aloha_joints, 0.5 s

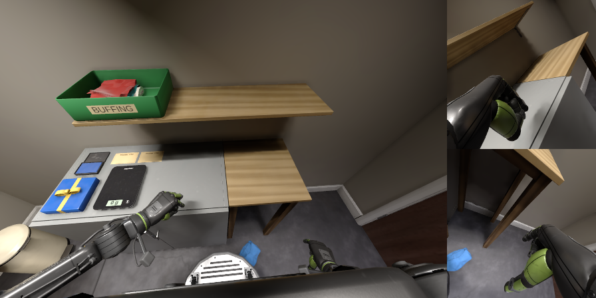R joints -17 71 -67 112 -38 -55 128, 158 -360 683, -1 2 -100, 94 -34 -1, 62, tips 15 -6 124, 15 99 126, 7 43 74, -10 40 66, -21 39 59. L joints -12 61 -35 129 0 -13 39, 332 136 872, 37 -35 -86, -63 59 -50, 0, tips 21 -44 80, 18 -47 124, 6 -43 74, -10 -40 66, -22 -38 60. Torso joints 474. Base. Camera 98 -7 1441, 67 -5 -74, -8 -100 0
[-0.216, 1.057, -0.607, 2.249, -0.001, -0.227, 0.677, 0.00, 0.021, -0.044, 0.080, 0.018, -0.047, 0.124, 0.006, -0.043, 0.074, -0.010, -0.040, 0.066, -0.022, -0.038, 0.060, -0.293, 1.239, -1.168, 1.961, -0.664, -0.959, 2.241, 0.64, 0.015, -0.006, 0.124, 0.015, 0.099, 0.126, 0.007, 0.043, 0.074, -0.010, 0.040, 0.066, -0.021, 0.039, 0.059, 0.474, 0.000, 0.000, 0.000]

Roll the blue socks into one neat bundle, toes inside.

[-0.223, 1.060, -0.601, 2.248, -0.002, -0.221, 0.679, 0.00, 0.021, -0.045, 0.081, 0.018, -0.048, 0.125, 0.006, -0.044, 0.074, -0.010, -0.040, 0.066, -0.022, -0.038, 0.060, -0.294, 1.238, -1.168, 1.965, -0.664, -0.965, 2.238, 0.64, 0.015, -0.006, 0.124, 0.015, 0.099, 0.126, 0.007, 0.043, 0.074, -0.010, 0.040, 0.066, -0.021, 0.039, 0.059, 0.474, -0.006, 0.008, 0.038]
